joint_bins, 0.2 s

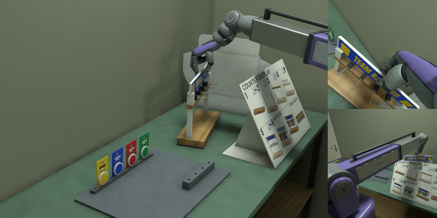R joints 18 95 205 27 -67 -44, 799 -152 233, 1 3 -100, 93 37 2, 7, tips 16 37 122, 24 60 122, 7 57 123, -8 29 64, -17 31 56. Torso joints 694. Base. Camera 79 1247 697, 50 -79 -36, -84 -54 2

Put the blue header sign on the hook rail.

128 128 128 128 128 128 25 127 127 128 128 130 128 128 130 128 128 128 129 128 128 128 128 128 128 128
